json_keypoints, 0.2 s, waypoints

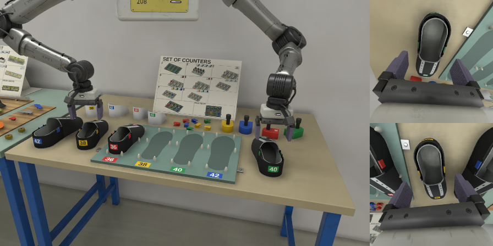R 83 -296 117, 0 0 -100, -27 -96 0, 94. L 413 321 120, 0 0 -100, -35 -94 -1, 94. Base. Camera 1185 -203 538, -89 24 -39, 26 97 2
{"right": {"points": [82.4, -295.7, 237.4, 98.0, -240.7, 117.5, 67.3, -350.5, 117.3]}, "left": {"points": [412.9, 320.7, 239.9, 393.1, 268.0, 119.6, 433.5, 374.4, 120.2]}, "base": [0.0, 0.0, 0.000]}

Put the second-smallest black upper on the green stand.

{"right": {"points": [82.4, -295.7, 177.4, 98.0, -240.7, 57.5, 67.3, -350.5, 57.3]}, "left": {"points": [411.8, 321.2, 240.7, 392.1, 268.6, 120.4, 432.4, 375.0, 121.0]}}
